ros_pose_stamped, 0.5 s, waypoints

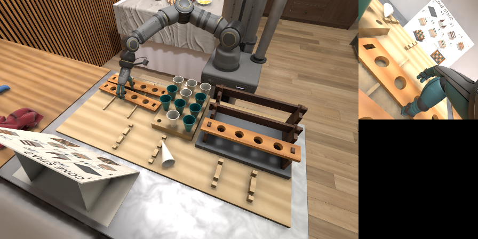R 446 -383 57, 0 0 -100, 100 -2 0, 70, tips 12 -2 104, 18 80 105, 4 81 105. Base. Camera 955 96 636, -59 -24 -77, -39 92 1
pose: {position: {x: 0.4460, y: -0.3830, z: 0.0566}, orientation: {x: 0.716, y: 0.698, z: 0.001, w: 0.001}}
gripper: {position: 0.0699}
thumb: {thumb_x: 0.0123, thumb_y: -0.0019, thumb_z: 0.1045}
index: {index_x: 0.0183, index_y: 0.0805, index_z: 0.1055}
middle: {middle_x: 0.0037, middle_y: 0.0807, middle_z: 0.1054}
base: {forward: 0.0000, left: 0.0000, turn_left: 0.000}

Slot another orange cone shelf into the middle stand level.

pose: {position: {x: 0.4443, y: -0.3833, z: 0.0360}, orientation: {x: 0.740, y: 0.673, z: 0.001, w: 0.001}}
gripper: {position: 0.0700}
thumb: {thumb_x: 0.0121, thumb_y: -0.0019, thumb_z: 0.1044}
index: {index_x: 0.0182, index_y: 0.0809, index_z: 0.1054}
middle: {middle_x: 0.0038, middle_y: 0.0812, middle_z: 0.1054}
